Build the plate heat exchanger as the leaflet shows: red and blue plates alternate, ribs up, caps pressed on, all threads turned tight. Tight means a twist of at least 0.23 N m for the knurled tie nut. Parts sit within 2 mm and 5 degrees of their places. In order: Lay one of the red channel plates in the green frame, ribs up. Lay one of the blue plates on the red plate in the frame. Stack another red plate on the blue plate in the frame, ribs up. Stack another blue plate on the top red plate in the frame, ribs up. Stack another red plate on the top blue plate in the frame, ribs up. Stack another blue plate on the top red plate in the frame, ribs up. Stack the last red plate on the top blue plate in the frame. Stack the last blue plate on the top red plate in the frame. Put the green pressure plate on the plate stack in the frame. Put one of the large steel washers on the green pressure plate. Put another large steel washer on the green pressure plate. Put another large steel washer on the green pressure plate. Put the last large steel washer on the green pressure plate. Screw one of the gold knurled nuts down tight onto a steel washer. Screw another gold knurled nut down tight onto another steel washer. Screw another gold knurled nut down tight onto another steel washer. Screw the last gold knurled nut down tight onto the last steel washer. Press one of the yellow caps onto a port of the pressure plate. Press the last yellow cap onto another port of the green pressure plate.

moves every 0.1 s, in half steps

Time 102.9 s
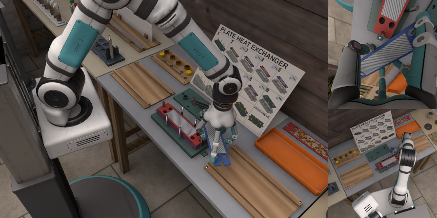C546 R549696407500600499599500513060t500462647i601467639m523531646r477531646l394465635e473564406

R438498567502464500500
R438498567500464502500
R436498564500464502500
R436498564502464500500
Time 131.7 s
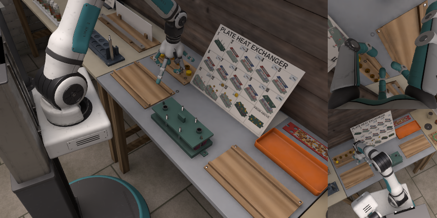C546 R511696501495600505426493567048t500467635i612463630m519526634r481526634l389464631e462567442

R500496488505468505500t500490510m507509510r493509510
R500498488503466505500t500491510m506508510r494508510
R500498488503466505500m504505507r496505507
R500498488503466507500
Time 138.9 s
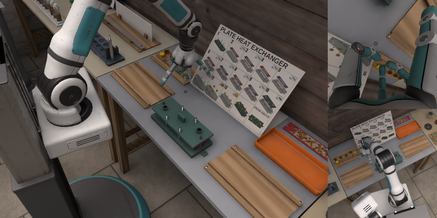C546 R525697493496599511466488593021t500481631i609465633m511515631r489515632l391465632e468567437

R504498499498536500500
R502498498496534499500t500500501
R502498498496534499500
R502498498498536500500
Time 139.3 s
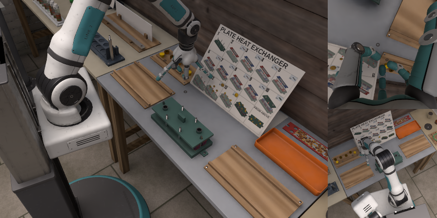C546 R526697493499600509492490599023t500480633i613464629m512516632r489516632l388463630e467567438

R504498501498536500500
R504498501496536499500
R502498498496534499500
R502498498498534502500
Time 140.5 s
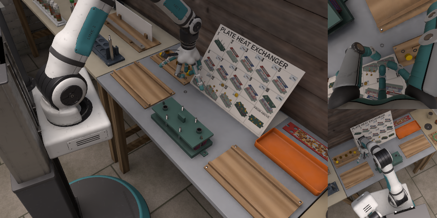C546 R529700494501600501568498573023t500480633i613464629m512516632r489516632l388464630e470570441

R502544498498534502500
R502564498500526502500
R502576500500516500500
R500566498
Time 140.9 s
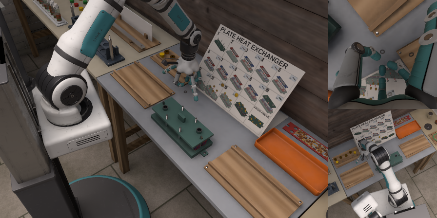C546 R529715494500600500580500560023t500481633i613464629m512516632r489516632l388464630e476577447

R498544498500502500500
R498520498
hold
hold
hold
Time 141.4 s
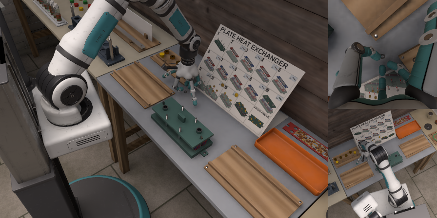C546 R529719494500600500580500560023t500480633i613464629m512516632r489516632l388464630e478581449

hold
R502512498
R504524499
R504526499
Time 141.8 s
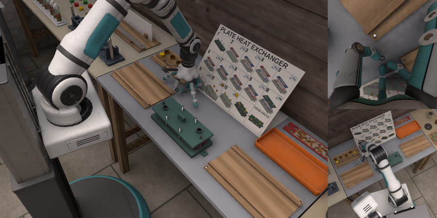C546 R530723495500600500580500560023t500481633i613464629m512516632r489516632l388464630e479583450

R500520498
R499510496
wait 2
Rt500501500m499499500r501499500
Rt500505500m497496500r503496500
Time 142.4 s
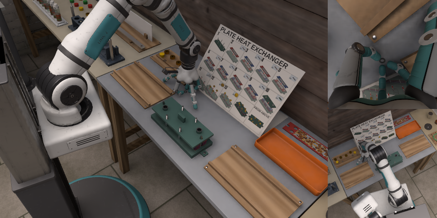C546 R530725494500600500580500560023t500481632i613464629m511516632r489515632l388464630e480584451

hold
Rt500504500
Rt500504500m498496500r503496500
Rt500504501m498496501
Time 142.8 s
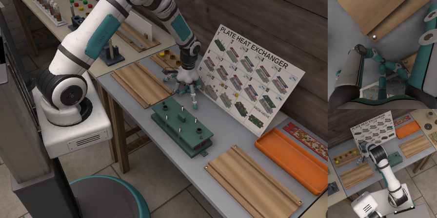C546 R530725494500600500580500560012t500486632i613464629m509512632r492511632l388464630e480584451

Rt500504501m498497501r503496501
Rt500500499m499500500r500500499
Rt500502497i497500503m499498497r501498497l501500500
Ri495501504l503501503
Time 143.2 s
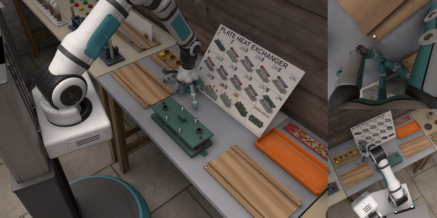C546 R530725494500600500580500560010t500487632i613464629m508511633r492510632l389464631e480584451

Rt500503498i494502505m498498498r502498498l504502504
Ri494502505r502498499l503501503
Ri494502505l504501503
hold
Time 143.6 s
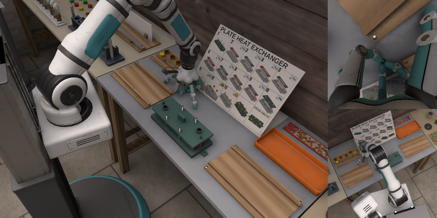C546 R530725494500600500580500560010t500488632i608465633m508511632r492510632l392465634e480584451

Ri494502505
R500498498i494502505l505502504
R500484498
R500468498
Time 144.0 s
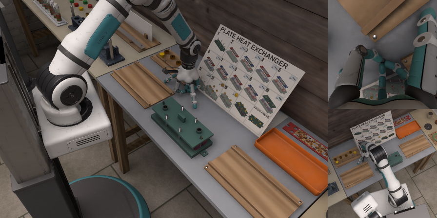C546 R530723494500600500580500560010t500488632i604466637m508511632r493510633l395466636e480583450

R498448498
R499432496
R498428486500496500500l502500501
R497434471500492500500
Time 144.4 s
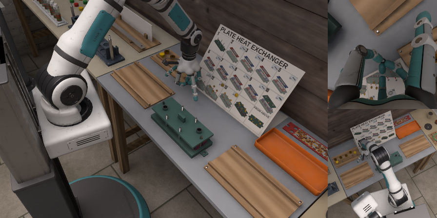C546 R530710493500600500579500561010t500488632i601467639m508511632r493510633l398467638e475576445

R493446456500490500500
R493456444500488500500l502501501
R490466429500484500500
R490472415500480500500l503501502
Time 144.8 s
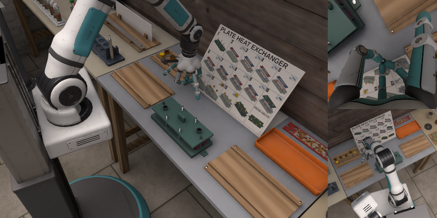C546 R528701481500600500573499568010t500488632i601467639m508511633r493510633l400468639e469568436

R487480407500478500500
R488486403500478500500
R487492398498476500500
R487496398498476500500
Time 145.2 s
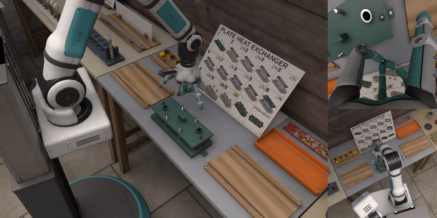C546 R526697460501600501560499580010t500488632i601467639m508511633r493510633l402468641e464561425

R487498398498476502500
R487498398498476502500
R487498398500478500500
R486500400500478500500
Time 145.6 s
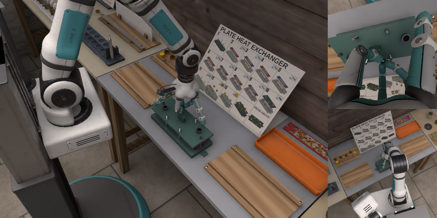C546 R523697438500600501545499590010t500488632i601467639m508511633r493510633l402468641e459558416

R487502409498478500500
R491506421498480500500
R493516446498488500500
R496522473498494500500
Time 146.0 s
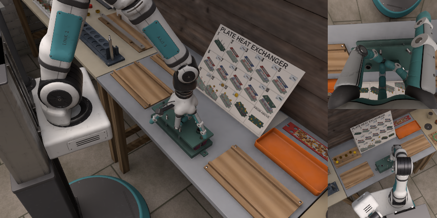C546 R521699422500600501532499595010t500488632i601467639m508511633r493510633l402468641e458557411

R500516490
hold
hold
R498498500
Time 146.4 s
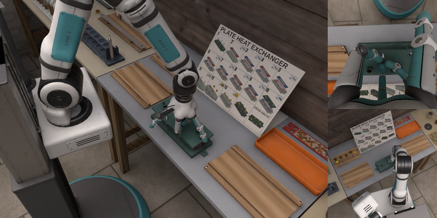C546 R521702420500600500531500595010t500488632i601467639m508511633r493510633l402468641e460558411

hold
R498502500
R498506500
R498508500
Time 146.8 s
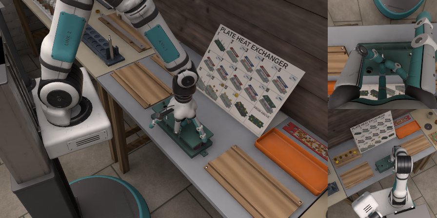C546 R521702421500600500531500595010t500488632i601467639m508511633r493510633l402468641e460558411

R500508498
hold
hold
hold
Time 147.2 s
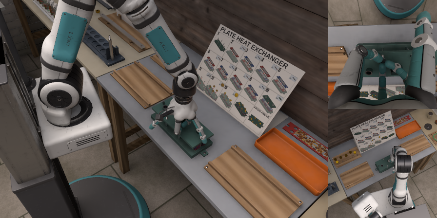C546 R521703421500600500531500595010t500488632i601467639m508511633r493510633l402468641e462558411

R498504500
R498510500
R498514498
R498514498t500502499m499498498
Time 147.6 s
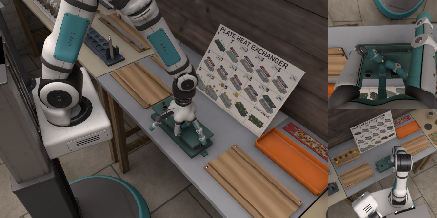C546 R521706421500600500531500595010t500488632i601467639m508511633r493510633l402468641e463559411

R498510498t500501500m500499500r501499500
Rt500499500m500501500r500501500
Rm500501500r499501500
Rt500498500m501502500
